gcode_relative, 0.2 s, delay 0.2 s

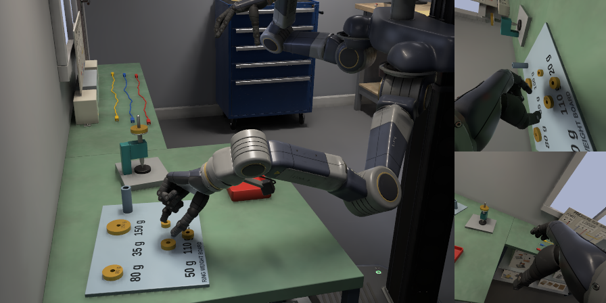R 458 -135 313, 20 23 -95, 98 2 21, 96, tips 15 -12 123, 21 106 124, 4 106 125, -13 107 122, -28 104 102. L 627 474 59, 56 25 -79, -42 91 -1, 26, tips 15 -18 124, 15 -76 125, 6 -44 74, -10 -40 66, -22 -39 59. Base. Camera 546 1345 583, -3 -92 -39, -100 4 0

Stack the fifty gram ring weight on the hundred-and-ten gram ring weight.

T2 G91 G1 X0.0 Y0.0 Z0.0 A0.0 B0.0 C0.0 S26.3
